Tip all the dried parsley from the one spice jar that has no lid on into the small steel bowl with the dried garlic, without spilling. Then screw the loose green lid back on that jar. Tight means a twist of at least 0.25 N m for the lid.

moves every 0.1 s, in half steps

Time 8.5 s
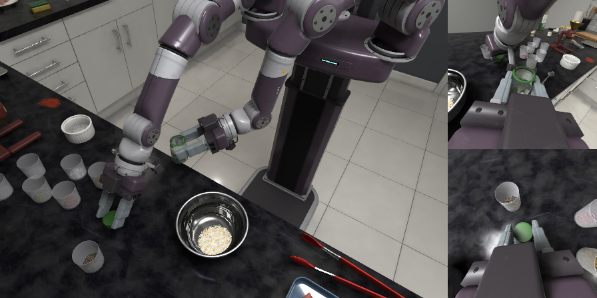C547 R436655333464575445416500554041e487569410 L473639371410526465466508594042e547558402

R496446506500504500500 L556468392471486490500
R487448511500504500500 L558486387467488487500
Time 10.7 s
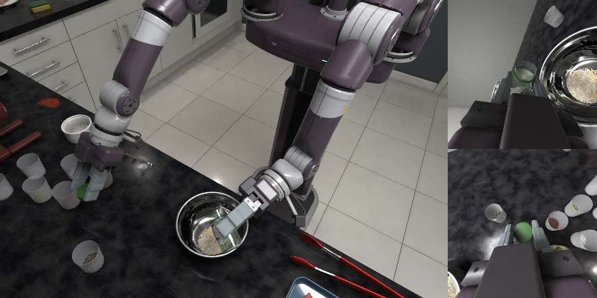C547 R423640341460575448421500562041e481555415 L502636313426525437501593536042e565559374

L496498495443516455500
L491498499443518455500
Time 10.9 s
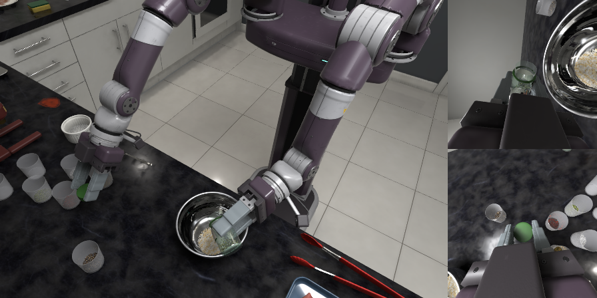C547 R423640341460575448421500562041e481555415 L502635312426524437519597515042e565559374

L489498504446516458500
L489500506452514462500
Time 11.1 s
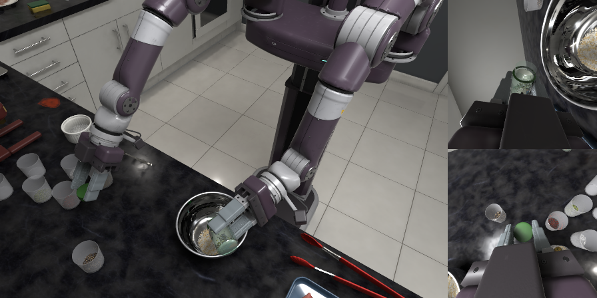C547 R423640341460575448421500562041e481555415 L500636312426524437540591488042e564560374

L488500509458512467500
L489498510462510472500
